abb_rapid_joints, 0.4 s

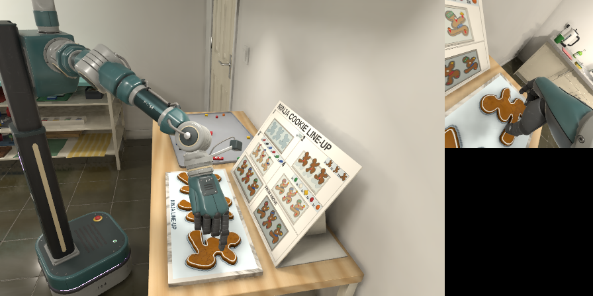R joints 36 102 -90 39 108 -41 56, 87 -905 71, 0 0 -100, -33 -95 0, 52, tips 15 1 125, 14 92 126, 6 44 74, -10 40 66, -22 39 60. Torso joints 685. Base. Camera -259 -1273 554, 62 64 -46, 73 -68 5
MoveAbsJ [35.6,101.7,-89.8,39.2,108.0,-41.0,56.0], vmax, fine, tool0;
g_MoveTo 51.7;
Set_thumb [14.8,1.3,124.5];
Set_index [14.5,92.5,125.6];
Set_middle [6.2,43.5,74.1];
Set_ring [-10.3,40.5,65.7];
Set_little [-21.7,39.3,59.7];
Set_torso [684.7];
Set_base [0.0,0.0,0.0];

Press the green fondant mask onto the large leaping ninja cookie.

g_MoveTo 71.0;
Set_thumb [14.8,-12.4,122.6];
Set_index [15.4,105.4,123.8];
Set_middle [6.3,43.5,74.2];
Set_ring [-10.4,40.7,65.1];
Set_little [-21.3,39.4,59.3];
Set_base [-0.1,-0.1,0.0];
